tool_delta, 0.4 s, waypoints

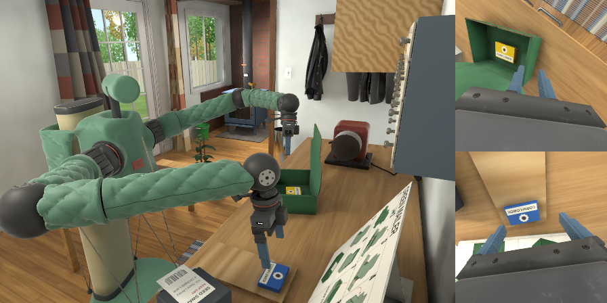R 97 485 622, 15 99 -3, 42 -3 91, 109. L 236 439 1178, -7 91 -41, 16 42 89, 28. Base. Camera 570, -1 34 94, 100 4 0

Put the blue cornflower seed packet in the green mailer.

R501481503500500501500 L499501501499500500500 B500500500
